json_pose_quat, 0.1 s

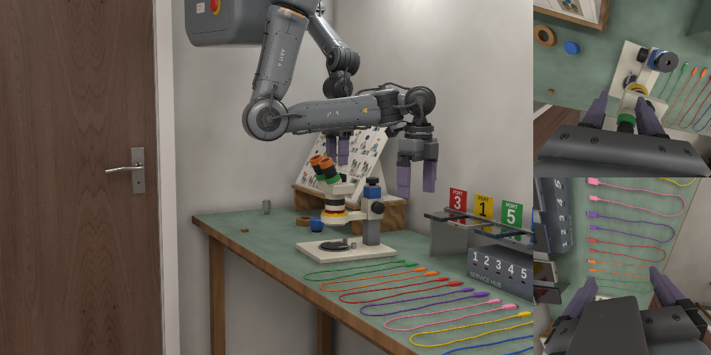R 270 -379 248, 0 0 -100, -96 -27 0, 94. L 337 41 265, 1 0 -100, -1 -100 0, 49. Base. Camera -783 -1559 528, 48 86 -16, 88 -48 0
{"right": {"position": [0.270, -0.379, 0.248], "rotation": [0.000, 0.796, -0.605, -0.001], "gripper": 0.094}, "left": {"position": [0.337, 0.041, 0.265], "rotation": [0.001, 1.000, -0.005, 0.004], "gripper": 0.049}, "base": [0.000, 0.000, 0.000]}

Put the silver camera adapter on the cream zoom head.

{"right": {"position": [0.269, -0.380, 0.248], "rotation": [0.001, 0.796, -0.605, -0.001]}, "left": {"position": [0.350, 0.079, 0.256], "rotation": [0.001, 0.997, 0.074, 0.004]}}
